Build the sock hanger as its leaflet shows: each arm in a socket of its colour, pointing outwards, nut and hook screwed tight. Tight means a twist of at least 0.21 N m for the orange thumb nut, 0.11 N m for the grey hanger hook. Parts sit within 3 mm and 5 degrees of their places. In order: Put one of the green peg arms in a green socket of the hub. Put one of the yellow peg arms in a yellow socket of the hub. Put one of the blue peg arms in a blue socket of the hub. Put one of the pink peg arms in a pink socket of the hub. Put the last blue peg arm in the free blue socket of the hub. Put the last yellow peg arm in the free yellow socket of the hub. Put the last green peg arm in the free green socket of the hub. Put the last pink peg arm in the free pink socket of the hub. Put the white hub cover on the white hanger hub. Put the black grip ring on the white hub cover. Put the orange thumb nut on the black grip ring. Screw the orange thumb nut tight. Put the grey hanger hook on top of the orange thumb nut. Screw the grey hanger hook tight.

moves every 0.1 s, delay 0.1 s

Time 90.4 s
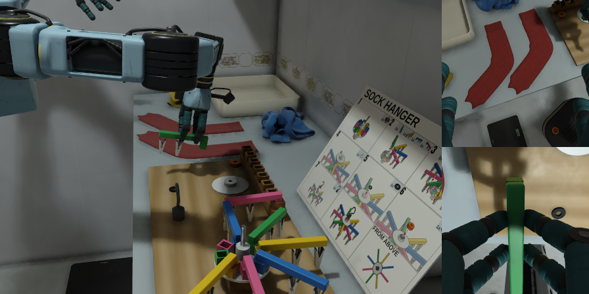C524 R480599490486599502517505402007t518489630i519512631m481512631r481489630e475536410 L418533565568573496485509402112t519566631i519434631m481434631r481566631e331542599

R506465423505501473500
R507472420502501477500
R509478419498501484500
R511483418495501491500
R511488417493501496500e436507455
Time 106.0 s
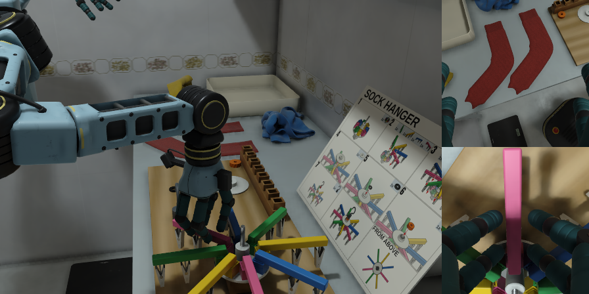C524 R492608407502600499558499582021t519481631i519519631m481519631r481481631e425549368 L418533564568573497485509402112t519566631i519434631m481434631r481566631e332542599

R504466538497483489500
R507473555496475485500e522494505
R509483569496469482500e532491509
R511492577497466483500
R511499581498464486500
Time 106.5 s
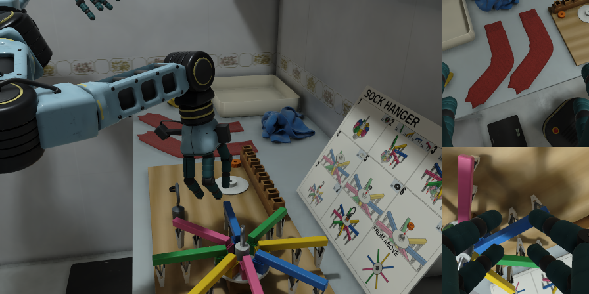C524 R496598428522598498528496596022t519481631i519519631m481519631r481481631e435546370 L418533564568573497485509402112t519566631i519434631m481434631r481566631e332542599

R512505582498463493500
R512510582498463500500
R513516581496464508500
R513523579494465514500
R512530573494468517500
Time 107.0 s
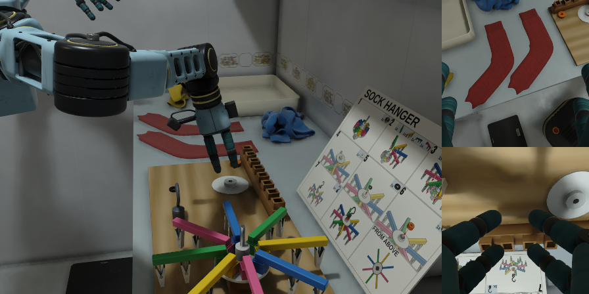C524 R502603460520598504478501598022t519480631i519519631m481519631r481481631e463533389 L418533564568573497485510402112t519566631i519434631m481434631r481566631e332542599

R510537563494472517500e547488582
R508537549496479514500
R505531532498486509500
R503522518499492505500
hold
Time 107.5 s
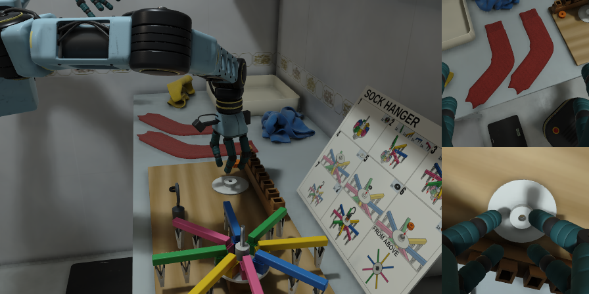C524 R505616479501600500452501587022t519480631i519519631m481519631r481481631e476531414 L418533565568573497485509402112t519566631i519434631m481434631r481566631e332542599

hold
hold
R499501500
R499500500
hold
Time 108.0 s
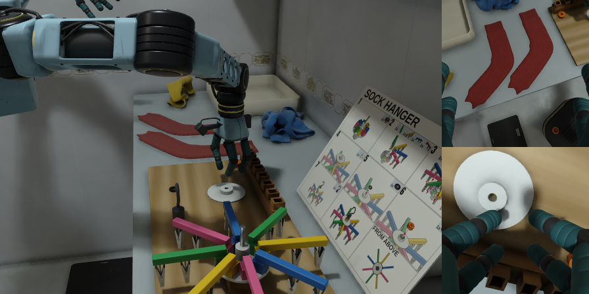C524 R505617480500600500450500587022t519480631i519519631m481519631r481481631e477532415 L418533565568573497485509402112t519566631i519434631m481434631r481566631e331542599

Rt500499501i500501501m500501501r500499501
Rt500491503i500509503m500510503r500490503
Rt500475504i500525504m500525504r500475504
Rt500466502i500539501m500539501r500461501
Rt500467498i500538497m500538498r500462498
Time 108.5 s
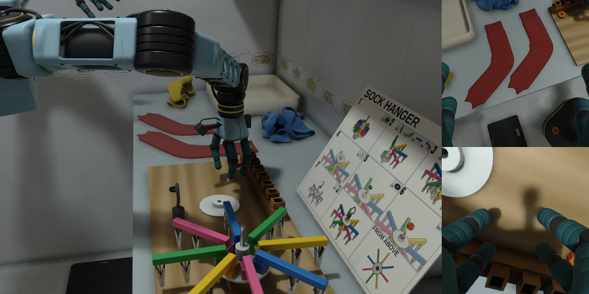C524 R505617480500600500450500587065t519458635i519540635m481540635r481460635e477532415 L418533565568573497485509402112t519566631i519434631m481434631r481566631e332542599

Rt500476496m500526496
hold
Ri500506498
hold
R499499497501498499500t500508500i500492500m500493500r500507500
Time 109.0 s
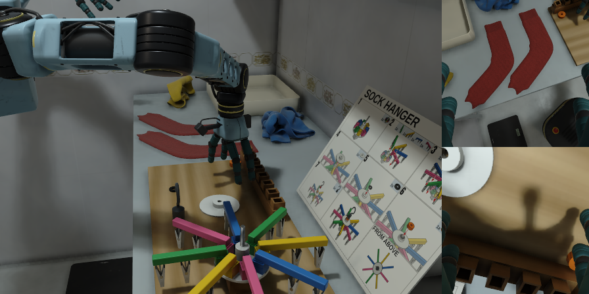C524 R505617480500600500450500587112t519435631i519565631m481565631r481435632e477532415 L418533565568573497485509402112t519566631i519434631m481434631r481566631e332542599

R497498491502494495500t500512500i500488500m500489500r500511499
R494497482503486490500t500511500i500488500m500489500
R489498468503474486500t500511499i500489499m500490499r500509499
R485501456501464488500t500511499i500489500m500490500r500511500e475510444
R483507449498458496500t500511494i500489495m500489497r500512497
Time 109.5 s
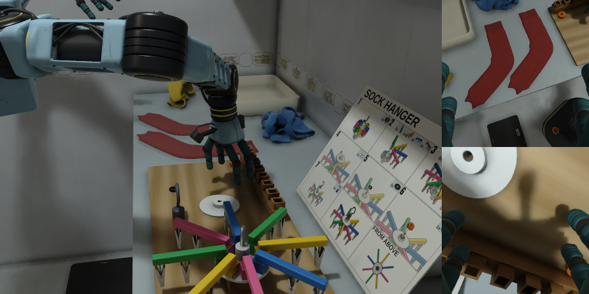C524 R503617471512599504431505573081t519452631i519549631m481551631r481449631e472532402 L418533565568573496485509402112t519566631i519434631m481434631r481566631e331542599

R485513451494458505500t500514486i500488488m500489491r500512491
R489516461493467510500t500516483i500483483m500487486r500514486
R493515474494477511500t500513486i500486485m500485484r500515484
R496510486496487508500t500509490i500489488m500487486r500513486
Rt500507495i500492492m500490490r500509490
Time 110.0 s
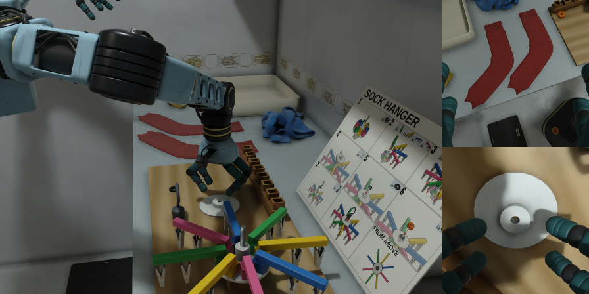C524 R499622457501600501407501537039t519473612i519529614m481530615r481470615e467536394 L418533565568573497485509402112t519566631i519434631m481434631r481566631e332542599

R498501497t500502498i500493496m500492494r500508494
Rt500503499i500498498m500498497r500502497
Ri500497499m500497499r500503499
Ri500497498m500500499r500500499
R499504500i500499500r500501500
R499510500m500498500r500502500
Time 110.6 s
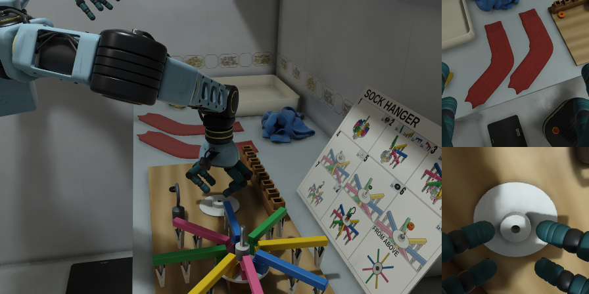C524 R498623456500600500406500535028t519478609i519522609m481524609r481476609e467536394 L418533564568573497485509402112t519566631i519434631m481434631r481566631e332542599

R499518499m500498500
R499524499r500501500
R499523499
R499518499
R499511500
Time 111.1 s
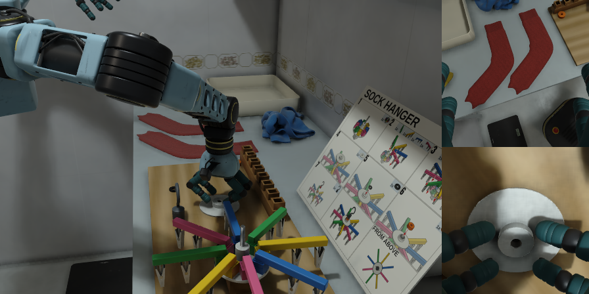C524 R498630456500600500406500535028t519478609i519522609m481522609r481478609e469538397 L418533564568573497485509402112t519566631i519434631m481434631r481566631e332542599

hold
hold
hold
hold
R499501499t500505500i500495500m500495500r500505500
R499500499
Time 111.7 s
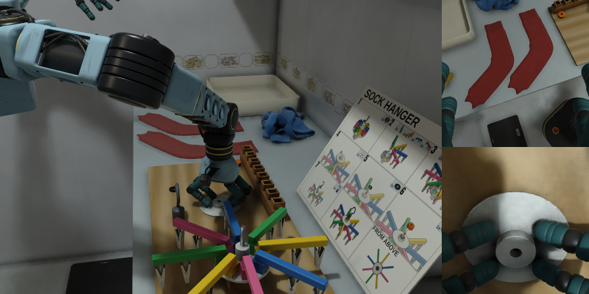C524 R498632456500600500406500535028t519478609i519522609m481522609r481478609e469538397 L418533564568573497485509402112t519566631i519434631m481434631r481566631e332542599

R499499499t500505500
Rt500505500i500495500m500495500r500505500
Rt500505500i500495500m500495500r500505500
Rt500505500m500495500
Rt500505500i500495500m500495500r500505500
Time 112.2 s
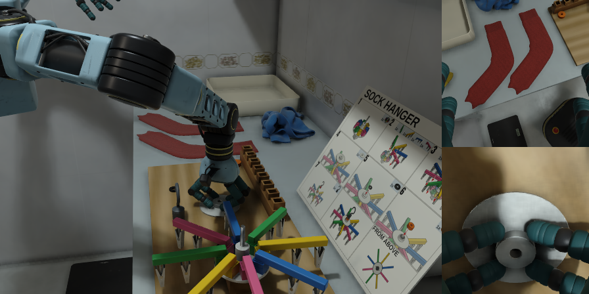C524 R498632456500600500406500535012t519486609i519514609m481514609r481486609e469538397 L418533564568573497485509402112t519566631i519434631m481434631r481566631e332542599

Rt500499500i500499500m500499500r500501500
Rt500500499i500498498m500498498r500502498
Rt500502497i500496496m500495496r500504496
Rt500504497i500495496m500494495r500506495
Rm500495496r500505496
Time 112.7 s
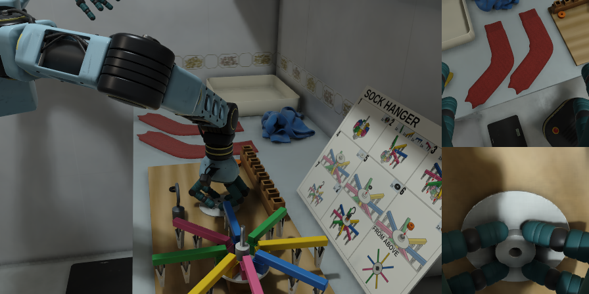C524 R498632456500600500406500535007t519488608i519512608m481512608r481487608e469538397 L418533564568573497485509402112t519566631i519434631m481434631r481566631e332542599

Rt500502499i500496498m500496497r500505497
Rt500502499m500496498r500505498
hold
R500497500
R499492500t500503499
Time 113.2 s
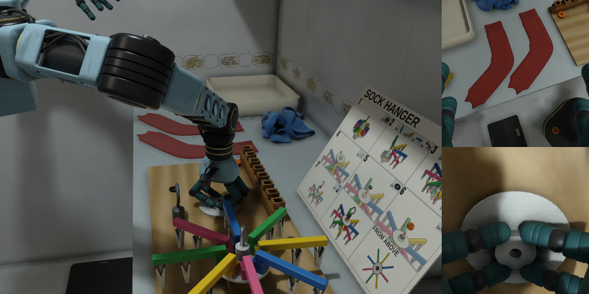C524 R498632456500600500406500535006t519489607i519511607m481511607r481489608e469538397 L418533564568573497485509402112t519566631i519434631m481434631r481566631e332542599

R499484500
R499473498500500499500
R500461495500500498500
R501452486500500495500
R502447473501500490500
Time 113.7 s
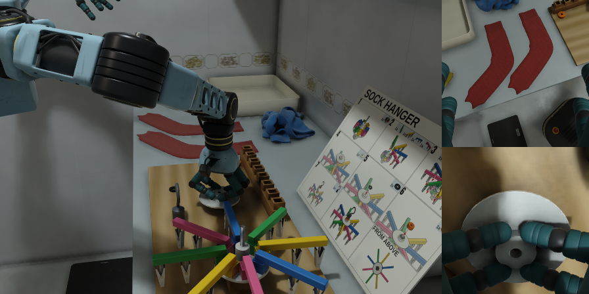C524 R499623455502600500406501535005t519490608i519511607m481511608r481489608e465536391 L418533564568573497485509402112t519566631i519434631m481434631r481566631e332542599

R504449458500500484500
R506456443499500480500
R508465432497501481500
R509473425496501485500
R511480421495501493500e443515473
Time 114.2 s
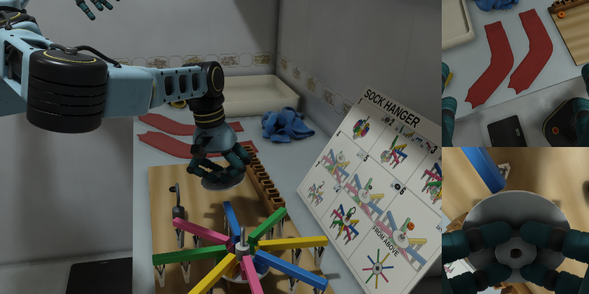C524 R501605436523597501409522535005t519490608i519511607m481511608r481489608e442541373 L418533564568573496485509402112t519566631i519434631m481434631r481566631e332542599

R512486419495501503500e460510484
R512490420497501512500e479506493
R512494424499500519500e495500498
R510497435501500520500e506499502
R507499452502500517500
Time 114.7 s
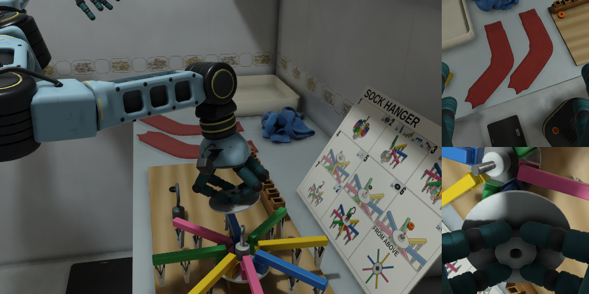C524 R506600408517599497408517535005t519490608i519511607m481511608r481489607e432543369 L418533564568573497485509402112t519566631i519434631m481434631r481566631e332542599

R504500469502500511500
hold
hold
hold
hold
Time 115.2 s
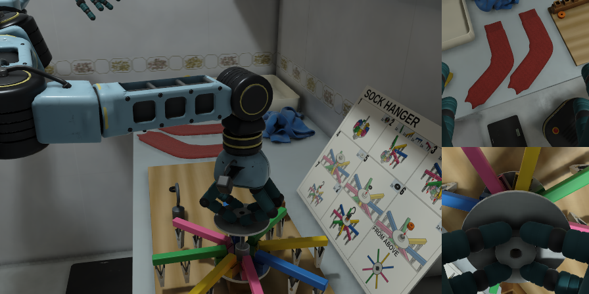C524 R507600395501600500406501535005t519490608i519511607m481511608r481489607e435543369 L418533564568573497485509402112t519566631i519434631m481434631r481566631e332542599

hold
R500502499
R501504499
R500507498
R500510499
R499514499
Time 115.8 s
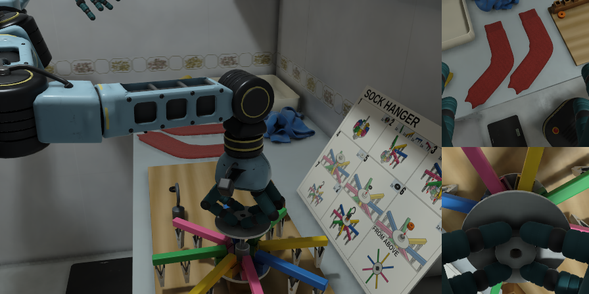C524 R508602394501600499406501535005t519490608i519511607m481511608r481489607e435542370 L418533564568573497485509402112t519566631i519434631m481434631r481566631e332542599

R499517500
R499520500
R499521500
R499518500
R499513500
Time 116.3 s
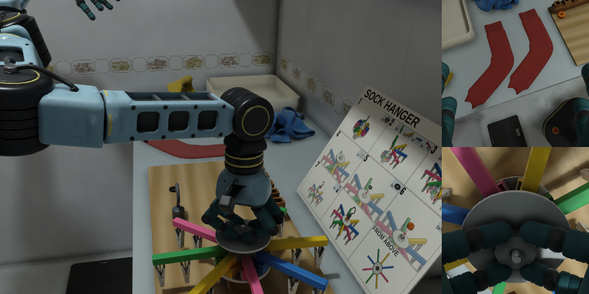C524 R508609394501600499406501535005t519490608i519511607m481511608r481489607e436542370 L418533564568573497485509402112t519566631i519434631m481434631r481566631e332542599

R498508500
hold
hold
R499500500
hold
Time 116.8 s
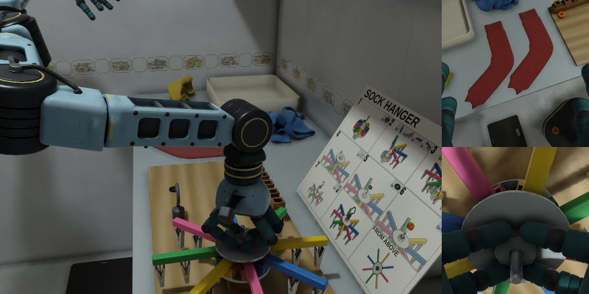C524 R508612394501600499406501535005t519490608i519511607m481511607r481489607e436542370 L418533564568573497485509402112t519566631i519434631m481434631r481566631e332542599

hold
Rt500501500i500498500m500497499r500502499
Rt500499500i500501500m500500501r500499500
Rt500498500i500502500m500502500r500498500
Rt500496500i500504500m500505500r500496500
Rt500490500i500510500m500511500r500490500
Rt500488501i500512501m500512501r500489501
Rt500489501i500512501m500512501r500489501
Rt500492501i500509502m500509502r500491501
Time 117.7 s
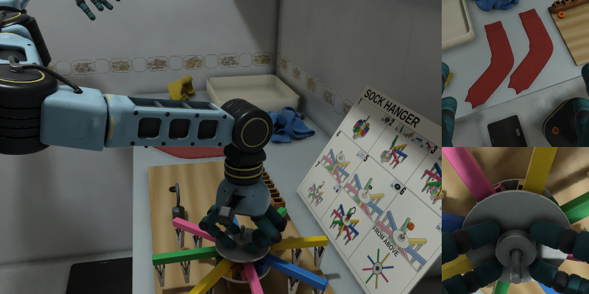C524 R508612394501600499406501535028t519478608i519522608m481522608r481478608e436542370 L418533564568573497485509402112t519566631i519434631m481434631r481566631e332542599

R499497500t500495501i500506502m500507502r500494501
R499492500t500501500i500499500m500500501r500501500
R499481500t500505498i500493497m500493497r500507497
R498468500t500508496i500488494m500488494r500512494e497503499
R495461507499499498500t500508496i500488494m500487494r500513494
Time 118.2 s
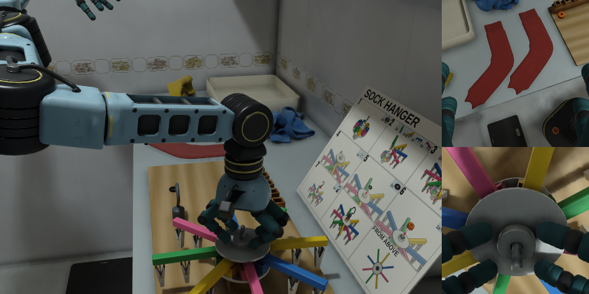C524 R508607394501600499406501535023t519479607i519519606m481519606r481481606e436542370 L418533564568573497485509402112t519566631i519434631m481434631r481566631e332542599

R491461517499498495500t500499502i500503503m500503503r500497503
R484469533498496492500
R476480551497494487500t500496502e486504496
R469491564497493485500e487504496
R465499573499492484500e493504498
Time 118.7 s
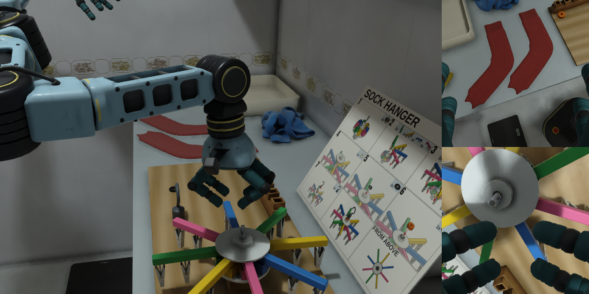C524 R502597408514599496406515529027t519478609i519521609m481521609r481479609e430543368 L418533564568573497485509402112t519566631i519434631m481434631r481566631e332542599

R463504577501491486500
R463508579503490491500
R463510579505489497500
R464513578505489502500
R464516577505490507500
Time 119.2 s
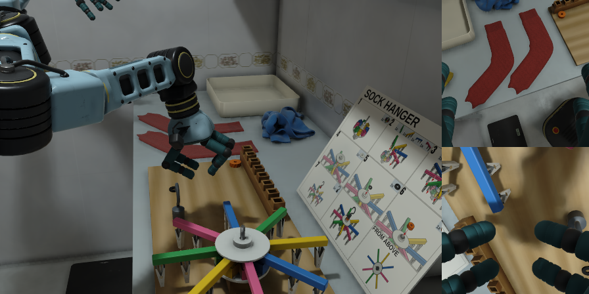C524 R490599436527596499405526519027t519478609i519522609m481522609r481478609e435542370 L418533564568573497485509402112t519566631i519434631m481434631r481566631e332542599

R465520576503490511500
R466525575501491514500
R467532572499491515500e568485569 Le500500500
R469538566498492515500
R474542555497493513500
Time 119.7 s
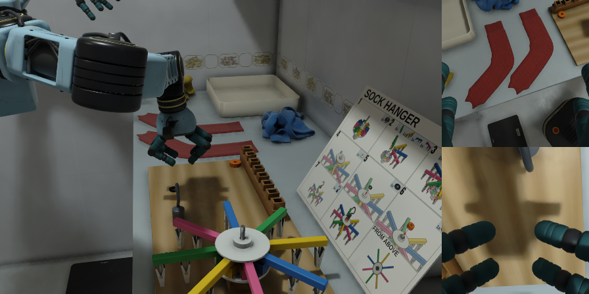C524 R476610469509600503401509505027t519478609i519522609m481522609r481478609e466535394 L418533565568573497485510402112t519566631i519434631m481434631r481566631e332542599

R479541541497495510500
R486535527
R492524515500498503500
R495514507
R498506502
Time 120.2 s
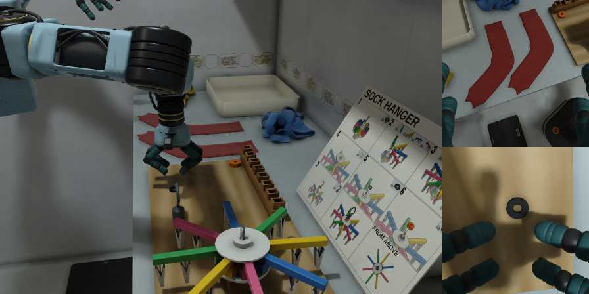C524 R471623480500600499400500500027t519478609i519522609m481522609r481478609e475537410 L418533565568573497485509402112t519566631i519434631m481434631r481566631e332542599

hold
R499500500500500500500
hold
hold
R500506499
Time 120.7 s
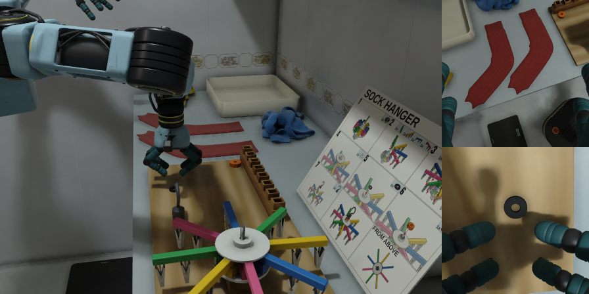C524 R471623480500600500400500500027t519478609i519522609m481522609r481478609e475537411 L418533565568573497485509402112t519566631i519434631m481434631r481566631e332542599

R500513499
R499521498
R499524498
R499522498
R499516499
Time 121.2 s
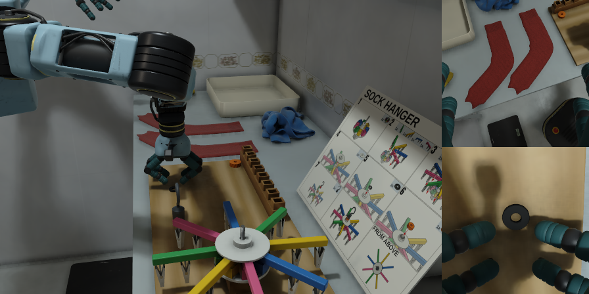C524 R471631480500600499400500500027t519478609i519522609m481522609r481478609e476540413 L418533565568573497485509402112t519566631i519434631m481434631r481566631e332542599

R499509499
hold
hold
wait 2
R500501499t500505500i500495500m500495500r500505500
hold
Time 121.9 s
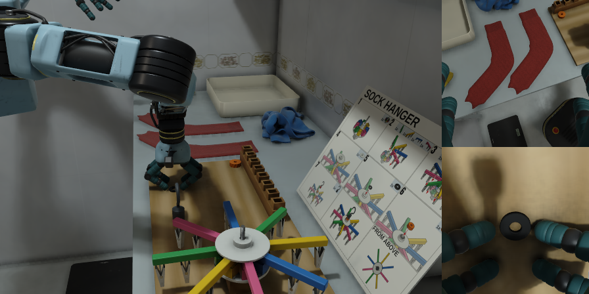C524 R471633480500600500400500500026t519479609i519521609m481521609r481479609e476541413 L418533565568573497485509402112t519566631i519434631m481434631r481566631e332542599

Rt500505500i500495500r500505500
Rt500505500i500495500m500495500r500505500
R499501499t500505500i500495500m500495500r500505500
Rt500499500i500501500r500505500
Ri500501500m500495500r500505500
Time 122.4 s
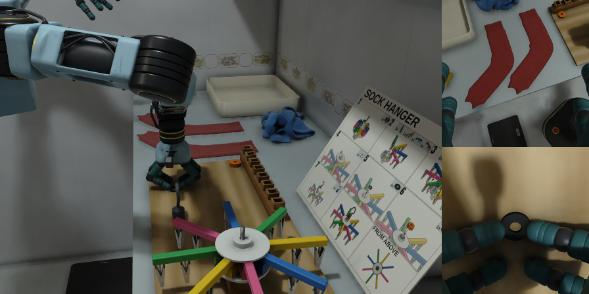C524 R471633480500600500400500500015t519485609i519516609m481514609r481487609e476541413 L418533565568573497485509402112t519566631i519434631m481434631r481566631e332542599

Rm500495500r500505500
Rr500505500
Rm500496501r500504501
Rm500496501r500504501
Rm500496501r500504501
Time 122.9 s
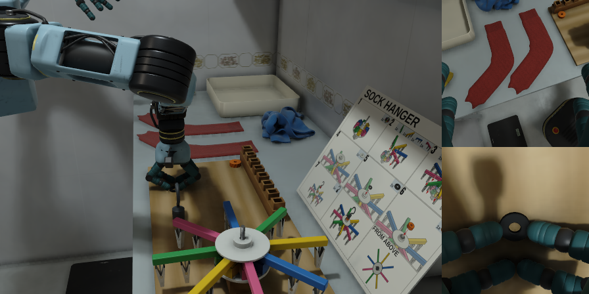C524 R471633480500600500400500500017t519483608i519516608m481508609r481493609e476541413 L418533565568573497485509402112t519566631i519434631m481434631r481566631e332542599

Rt500501500i500498499m500499499r500501499
Rt500503499i500496498m500498497r500502497
R500500499i500495498m500497497r500503497
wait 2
R500499500
R500498500t500502499r500503498
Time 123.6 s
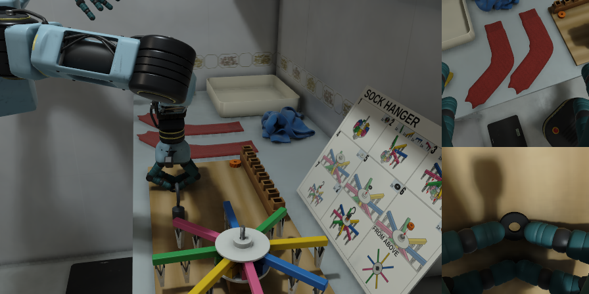C524 R471633480500600499400500500013t519485608i519514608m481507608r481494608e476541413 L418533565568573497485509402112t519566631i519434631m481434631r481566631e332542599

R500497500i500496499m500496498r500504498
R499494499t500503499i500496498r500505497
R499490499i500495497m500495497
R499490499t500504498i500494496m500494496r500506496
R499493499
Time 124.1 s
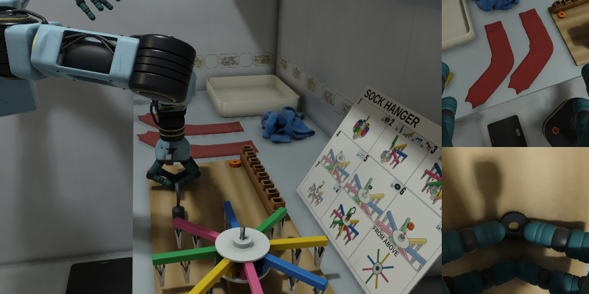C524 R471630480500600500400500500012t519485608i519514608m481506608r481495608e476540412 L418533565568573497485509402112t519566631i519434631m481434631r481566631e332542599

Rt500505497i500493495m500493495r500507495
Ri500492495
Rt500506496m500492494r500508494
Ri500491494r500509494
hold
R499498500
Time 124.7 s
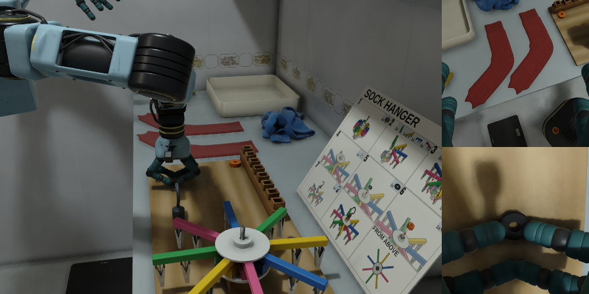C524 R471630480500600500400500500012t519485608i519514608m481506608r481495608e476540412 L418533565568573497485509402112t519566631i519434631m481434631r481566631e332542599

R499497499
R500494499e500496499
R500490498e500492497
R501484496
R502480493
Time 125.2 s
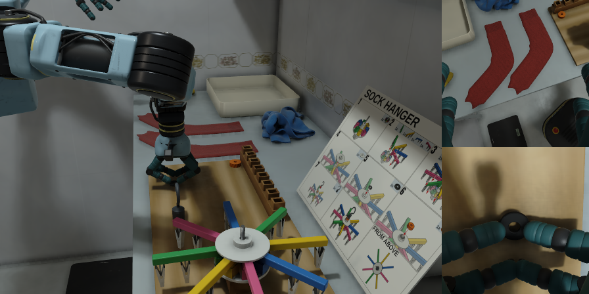C524 R471628480500600500400500500012t519485608i519514608m481506608r481495608e475538411 L418533565568573497485509402112t519566631i519434631m481434631r481566631e332542599

R505475489
R506471485
R508468480
R510467475
R513467470
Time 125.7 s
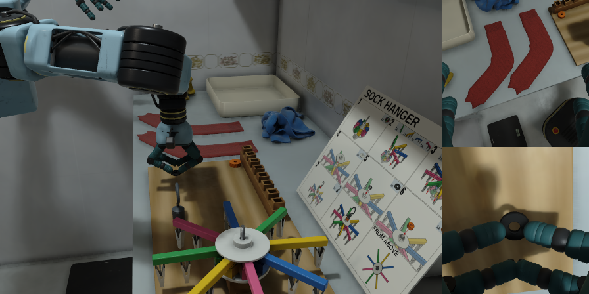C524 R473617474500600500400500500012t519485608i519514608m481506608r481495608e471535401 L418533565568573496485509402112t519566631i519434631m481434631r481566631e332542599

R514469466
R516472463
R518475460
R519479458
R519482456
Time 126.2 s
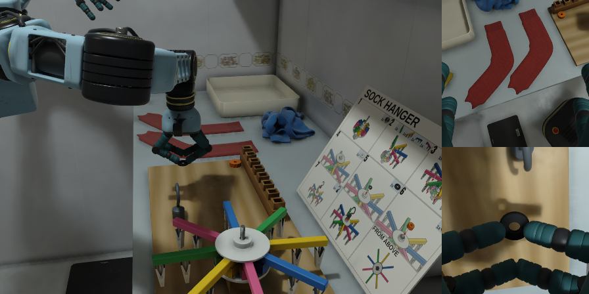C524 R480605461500600501400500500012t519485608i519514608m481506608r481495608e460536386 L418533564568573496485509402112t519566631i519434631m481434631r481566631e332542599

R520484455
R520486454
R520488453
R520490453
R521491453
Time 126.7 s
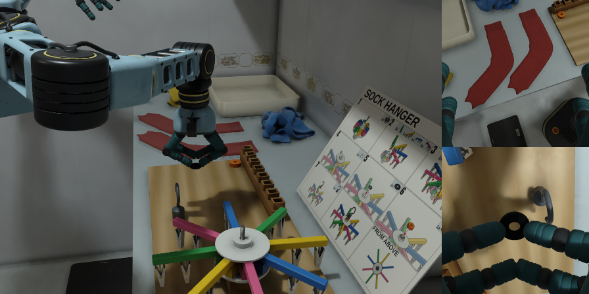C524 R488599443500600501400500500012t519485608i519514608m481506608r481495608e448539376 L418533564568573496485509402112t519566631i519434631m481434631r481566631e332542599

R521493452
R521494452i500490493m500491493e480508490
R521496452
R520498453
R520500453
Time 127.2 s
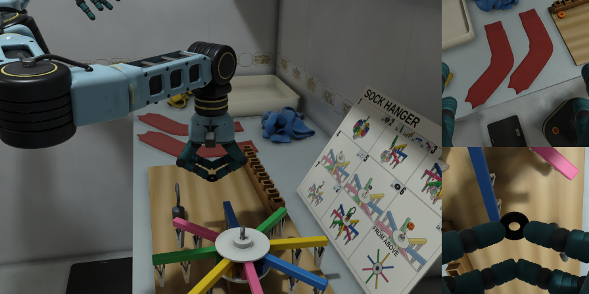C524 R497597424500600500400500500012t519485608i519514608m481506608r481495608e440542371 L418533564568573497485509402112t519566631i519434631m481434631r481566631e332542599

R520502454
R519504457
R517506462e495502498
R514506467e497503499
R511506473
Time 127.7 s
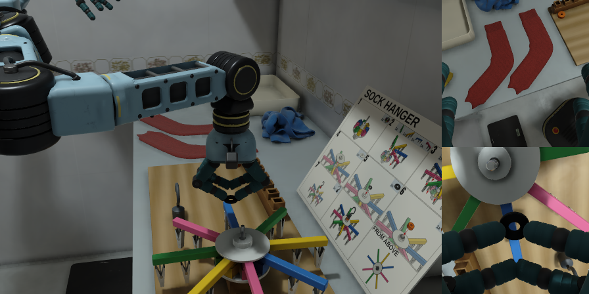C524 R504598407500600500400500500012t519485608i519514608m481506608r481495608e437542370 L418533564568573497485509402112t519566631i519434631m481434631r481566631e332542599

R508506478
R506505484
R504504490
R502502495
hold
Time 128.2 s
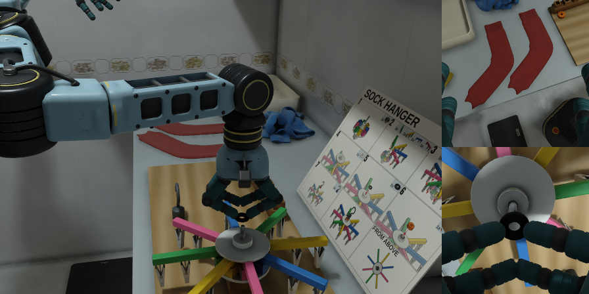C524 R508600399500600500400500500012t519485608i519514608m481506608r481495608e437542370 L418533564568573497485509402112t519566631i519434631m481434631r481566631e332542599

hold
hold
R499502499
R499505498
R499508498
R498510499
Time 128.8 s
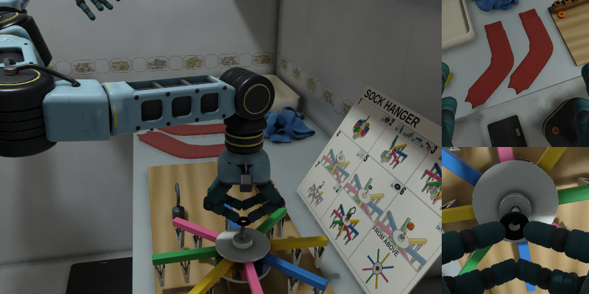C524 R508602398500600500400500500012t519485608i519514608m481506608r481495608e437542370 L418533564568573497485509402112t519566631i519434631m481434631r481566631e332542599

R498514499
R498516500
R499516500
R499512500
R499508500
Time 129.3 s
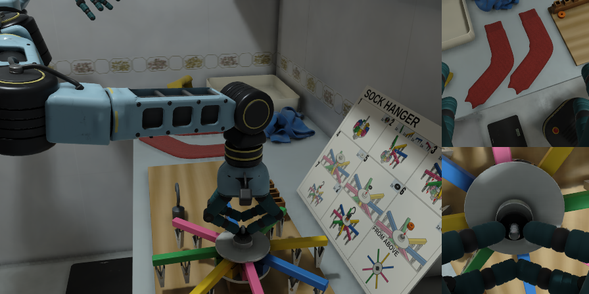C524 R508608398500600500400500500012t519485608i519514608m481506608r481495608e437542371 L418533564568573497485509402112t519566631i519434631m481434631r481566631e332542599

hold
hold
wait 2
Rt500503499i500495497m500495497r500505497
Rt500499500i500499500m500501500r500501500
Rt500498500i500502500m500502500r500498500
